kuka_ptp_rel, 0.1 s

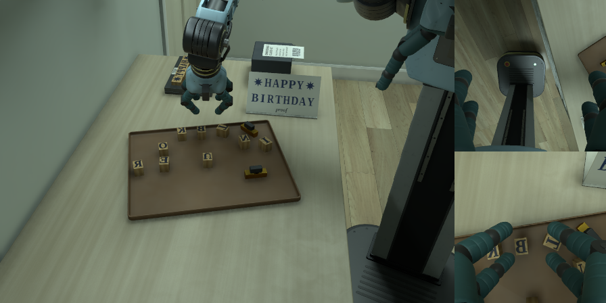R joints 40 104 -55 113 -93 98 75, 263 -523 93, -39 -22 -90, -47 88 -1, 34, tips 19 -25 131, 19 25 131, -19 25 131, -19 -25 131. L joints 125 -1 -93 71 -55 98 -16, 404 -80 326, 0 0 -100, 0 -100 0, 112, tips 19 66 131, 19 -66 131, -19 -66 131, -19 66 131. Torso joints 647. Base. Camera 1010 -82 629, -70 -37 -61, -47 88 1

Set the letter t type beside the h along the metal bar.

R: PTP_REL {A1 0.52, A2 0.29, A3 -2.24, A4 0.18, A5 1.06, A6 -1.82, A7 3.28}
L: PTP_REL {A1 -0.03, A2 -0.03, A3 -0.02, A4 -0.06, A5 -0.02, A6 0.00, A7 -0.04}
